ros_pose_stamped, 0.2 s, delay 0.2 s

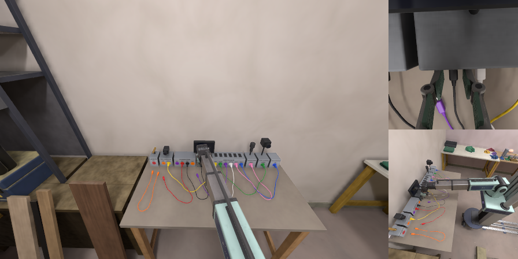R 849 131 893, 33 0 -94, 0 -100 0, 30. Base. Camera 45 172 1691, 86 2 -50, 2 -100 0
pose: {position: {x: 0.8491, y: 0.1306, z: 0.8929}, orientation: {x: 0.986, y: 0.000, z: 0.167, w: 0.000}}
gripper: {position: 0.0299}
base: {forward: 0.0000, left: 0.0000, turn_left: 0.000}

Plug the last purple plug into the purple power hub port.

pose: {position: {x: 0.8352, y: 0.1333, z: 0.9155}, orientation: {x: 0.986, y: 0.018, z: 0.167, w: -0.003}}
